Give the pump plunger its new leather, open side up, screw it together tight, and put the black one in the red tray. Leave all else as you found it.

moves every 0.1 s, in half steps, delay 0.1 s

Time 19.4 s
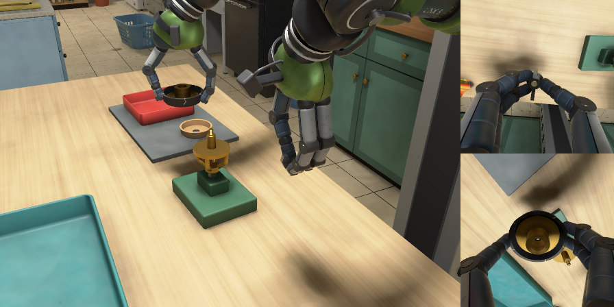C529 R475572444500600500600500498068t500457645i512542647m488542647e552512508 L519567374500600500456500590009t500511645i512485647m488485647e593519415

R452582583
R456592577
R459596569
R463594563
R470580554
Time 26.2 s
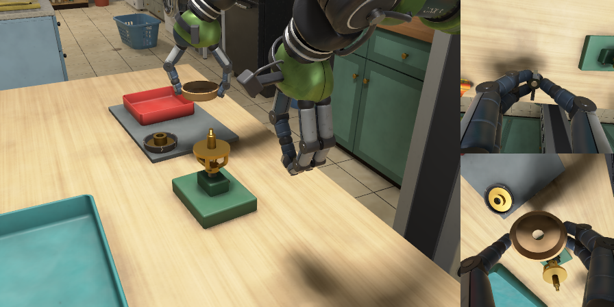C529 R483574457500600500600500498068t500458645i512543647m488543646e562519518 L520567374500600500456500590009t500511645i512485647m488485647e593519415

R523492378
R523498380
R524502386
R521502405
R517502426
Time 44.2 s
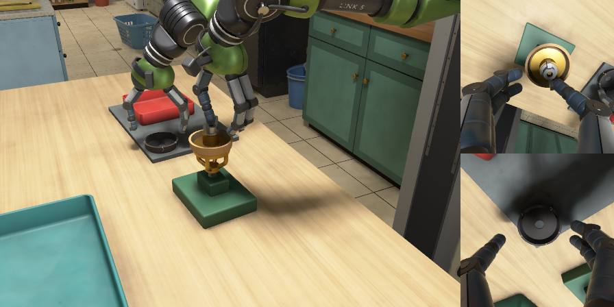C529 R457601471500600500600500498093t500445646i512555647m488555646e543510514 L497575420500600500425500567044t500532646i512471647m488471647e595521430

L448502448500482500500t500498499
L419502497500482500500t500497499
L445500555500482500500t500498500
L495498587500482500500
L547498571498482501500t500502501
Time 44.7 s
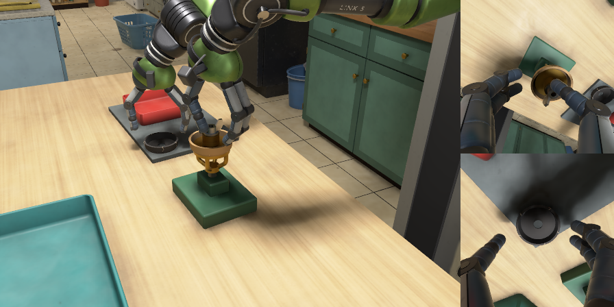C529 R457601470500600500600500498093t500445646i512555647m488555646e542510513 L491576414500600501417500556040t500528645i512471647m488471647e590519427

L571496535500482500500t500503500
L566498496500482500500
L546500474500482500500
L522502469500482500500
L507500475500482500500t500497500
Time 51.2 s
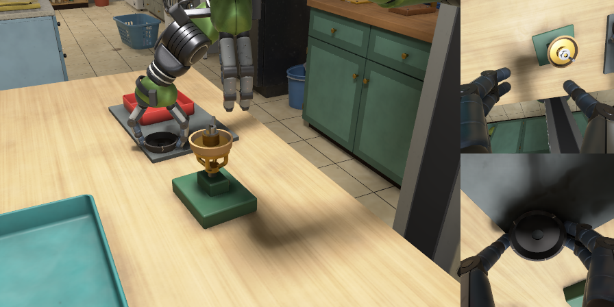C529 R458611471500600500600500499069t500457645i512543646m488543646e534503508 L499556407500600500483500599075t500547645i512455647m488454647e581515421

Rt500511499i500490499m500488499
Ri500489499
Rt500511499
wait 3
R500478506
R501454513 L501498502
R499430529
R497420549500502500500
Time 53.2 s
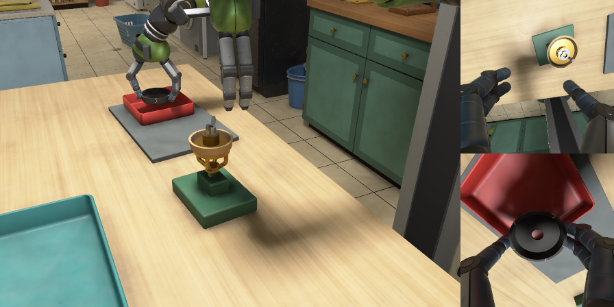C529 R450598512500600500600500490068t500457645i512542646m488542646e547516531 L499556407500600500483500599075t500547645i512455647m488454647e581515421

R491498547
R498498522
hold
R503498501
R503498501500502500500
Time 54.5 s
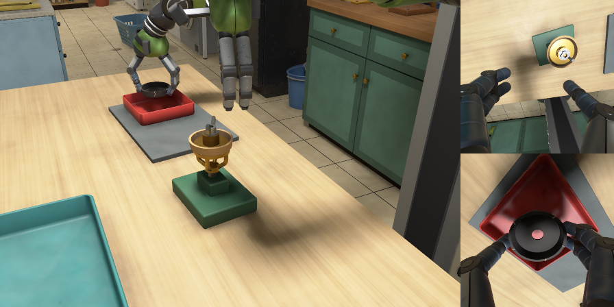C529 R448598522500600500599500488068t500457645i512542646m488542646e547516534 L499556407500600500483500599075t500547645i512455647m488454647e581515421

R502498499
hold
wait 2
R504518500
R507536501
R507548501
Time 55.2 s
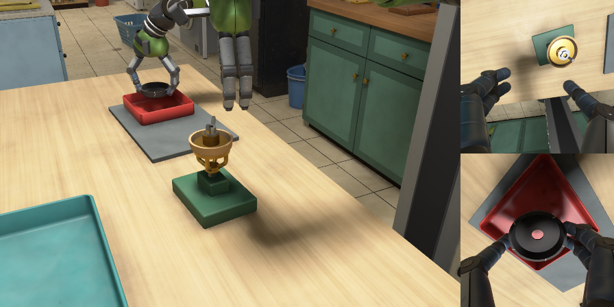C529 R448599522500600500599500488068t500457645i512542646m488542646e546516534 L499556407500600500483500599075t500547645i512455647m488454647e581515421

R506546500
R504538500
R504530500t500508500i500493500m500491500
R503520501t500503500i500498500m500497500
Rt500499500i500501500m500501500
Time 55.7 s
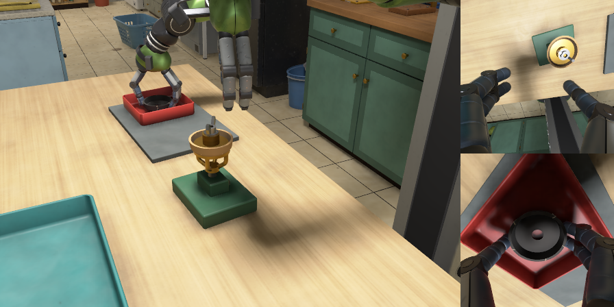C529 R448608522500600500599500488068t500457645i512542646m488542646e543514533 L499556407500600500483500599075t500547645i512455647m488454647e581515421

Rt500498500i500502500m500502500
Rt500497500i500503500m500503500
Rt500496500i500505500m500505500
Rt500491500i500510500m500510500
Rt500493500i500510500m500511500
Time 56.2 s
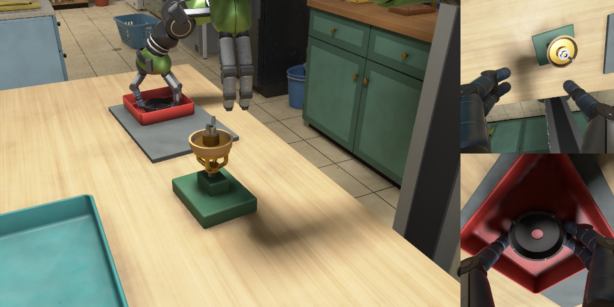C529 R448610522500600500599500488074t500453645i512545646m488545646e542514533 L499556407500600500483500599075t500547645i512455647m488454647e581515421

Ri500509500m500510500
Rt500499500i500506500m500507500
R503494501
R503478501i500501500m500501500
R503454501i500498500m500497500
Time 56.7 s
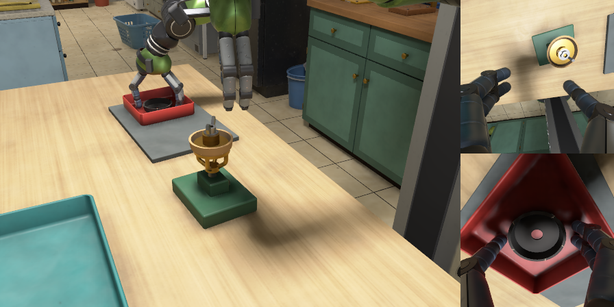C529 R448610522500600500599500488093t500447645i512556647m488557647e542514533 L499556407500600500483500599075t500547645i512455647m488454647e581515421

R506428500i500496500m500495500
R516404502i500496500
R528388504
R541384505
R548396506
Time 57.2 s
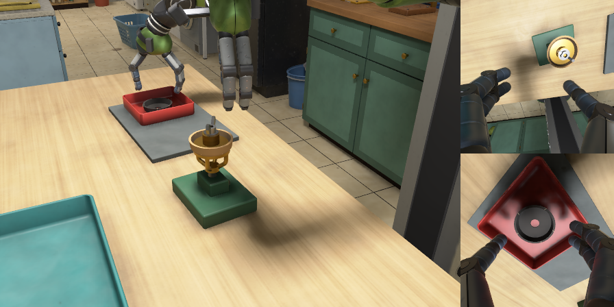C529 R450594522500600500599501488089t500447645i512553647m488553647e551518535 L499556407500600500483500599075t500547645i512455647m488454647e581515421

R545416505
R534440503
R520466502
hold
hold
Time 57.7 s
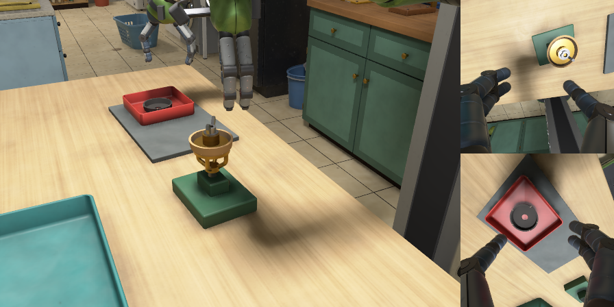C529 R458578523499600500599501488089t500447645i512553647m488553647e561521536 L499556407500600500483500599075t500547645i512455647m488454647e581515421

hold
hold
hold
hold
hold
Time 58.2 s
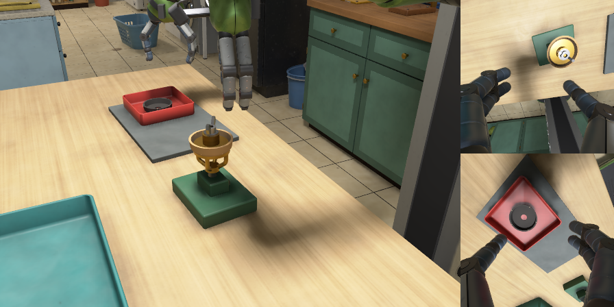C529 R458577523500600500599500488089t500447645i512553647m488553647e562521536 L499556407500600500483500599075t500547645i512455647m488454647e581515421

hold
hold
hold
hold
hold
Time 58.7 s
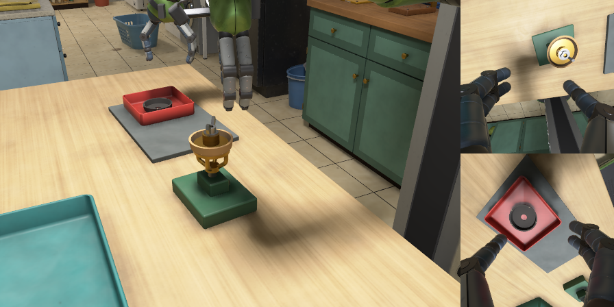C529 R458577523500600500599500488089t500447645i512553647m488553647e561521536 L499556407500600500483500599075t500547645i512455647m488454647e581515421

done
